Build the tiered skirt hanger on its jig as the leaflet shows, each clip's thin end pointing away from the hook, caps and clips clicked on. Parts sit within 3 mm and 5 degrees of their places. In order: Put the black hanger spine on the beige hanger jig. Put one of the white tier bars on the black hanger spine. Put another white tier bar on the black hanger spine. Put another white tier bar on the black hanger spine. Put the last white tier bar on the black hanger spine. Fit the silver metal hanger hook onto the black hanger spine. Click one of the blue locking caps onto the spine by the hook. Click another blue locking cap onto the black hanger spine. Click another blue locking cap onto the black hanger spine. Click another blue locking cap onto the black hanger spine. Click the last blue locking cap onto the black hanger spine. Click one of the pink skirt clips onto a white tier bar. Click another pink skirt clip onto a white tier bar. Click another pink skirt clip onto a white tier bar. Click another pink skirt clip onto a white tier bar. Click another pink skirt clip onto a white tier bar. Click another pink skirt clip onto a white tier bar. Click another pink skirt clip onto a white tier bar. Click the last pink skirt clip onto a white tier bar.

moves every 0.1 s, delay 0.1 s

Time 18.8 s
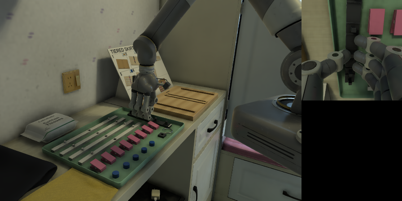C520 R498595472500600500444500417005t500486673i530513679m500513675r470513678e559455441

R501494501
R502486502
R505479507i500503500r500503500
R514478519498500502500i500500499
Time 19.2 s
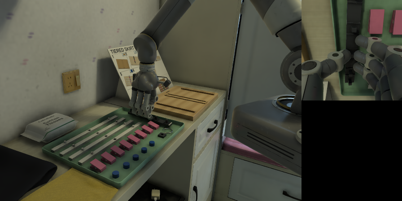C520 R499590473500600500444500417004t500486673i530516678m500513675r470516678e562452439

R524483532495499504500r500499500e525495512
R531491541493499504500
R531497542493499504500
R531499541494499504500
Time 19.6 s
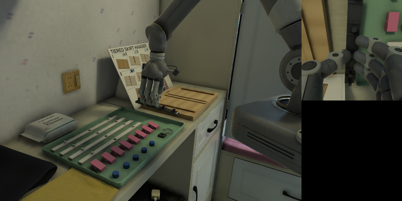C520 R510584488495600493445491417004t500486673i530516678m500513675r470516678e573452447

R531500541494499505500
R532500541494499505500
R531500542494499504500
R531500541494499504500
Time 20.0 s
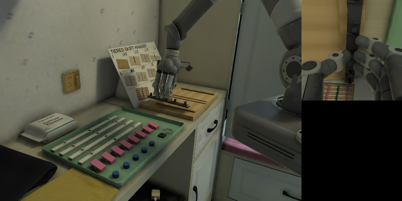C520 R523584506488598483448480417004t500486673i530515678m500513675r470515678e584457459

R531501541494498504500
R531502541494498504500
R530503539494499504500
R525504533496500503500
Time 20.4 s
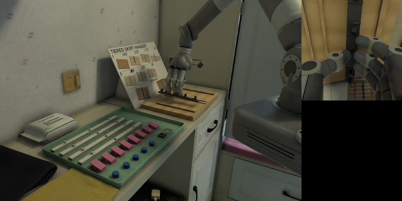C520 R537585524483595474452468418004t500486673i530515678m500513675r470515678e592468471

R518505524498500501500
R510507513
R504509505500500500500
hold
